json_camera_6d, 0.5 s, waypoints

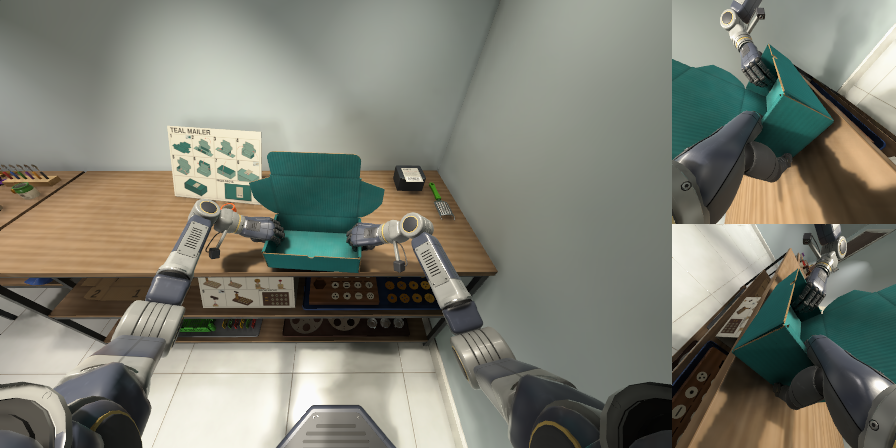R 72 82 764, -12 39 91, -98 -18 -5, 5, tips 15 32 124, 21 51 126, 4 53 125, -12 62 121, -28 59 109. L -217 65 782, 18 41 90, -98 7 16, 4, tips 14 -41 122, 21 -59 125, 4 -61 125, -13 -62 122, -28 -65 109. Base. Head 0 45. Camera 640, 0 -71 -70
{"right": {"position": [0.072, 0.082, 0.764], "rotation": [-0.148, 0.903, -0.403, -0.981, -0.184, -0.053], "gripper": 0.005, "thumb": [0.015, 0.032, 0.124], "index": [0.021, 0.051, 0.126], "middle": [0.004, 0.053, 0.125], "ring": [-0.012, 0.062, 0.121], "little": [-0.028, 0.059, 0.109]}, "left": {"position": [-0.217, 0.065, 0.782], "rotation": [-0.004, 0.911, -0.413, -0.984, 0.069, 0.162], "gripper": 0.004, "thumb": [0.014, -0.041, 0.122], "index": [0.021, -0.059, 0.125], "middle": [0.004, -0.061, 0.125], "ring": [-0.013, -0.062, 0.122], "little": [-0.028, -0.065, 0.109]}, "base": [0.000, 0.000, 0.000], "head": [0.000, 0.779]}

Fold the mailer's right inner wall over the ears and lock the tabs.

{"right": {"position": [0.058, 0.051, 0.806], "rotation": [-0.093, 0.908, -0.408, -0.984, -0.146, -0.101], "gripper": 0.000, "thumb": [0.017, 0.049, 0.118], "index": [0.020, 0.040, 0.122], "middle": [0.005, 0.047, 0.123], "ring": [-0.012, 0.062, 0.121], "little": [-0.027, 0.059, 0.109]}, "left": {"position": [-0.234, 0.046, 0.814], "rotation": [0.061, 0.907, -0.416, -0.985, 0.121, 0.120], "gripper": 0.000, "thumb": [0.019, -0.065, 0.109], "index": [0.020, -0.045, 0.119], "middle": [0.004, -0.053, 0.122], "ring": [-0.012, -0.059, 0.120], "little": [-0.028, -0.064, 0.109]}, "base": [0.000, 0.000, 0.000], "head": [0.001, 0.779]}
